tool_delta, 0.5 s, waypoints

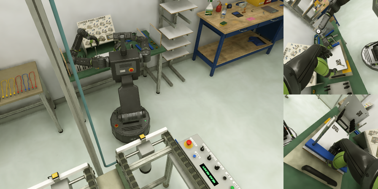R -312 1540 2146, -1 100 -1, -88 -1 -48, 24, tips 15 27 124, 21 67 125, 4 66 125, -12 65 122, -27 63 109. L -518 1276 1918, 0 100 0, -81 0 -59, 50, tips 15 -14 124, 21 -79 125, 4 -79 125, -12 -80 122, -28 -82 109. Base. Camera 2442, -1 73 68, 100 1 0

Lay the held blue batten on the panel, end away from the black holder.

R500500502500500500509t500495500i500506500m500506500r500505500l500506500 L499500500500500500499t500500500m500501500r500500500l500500500 B500500500
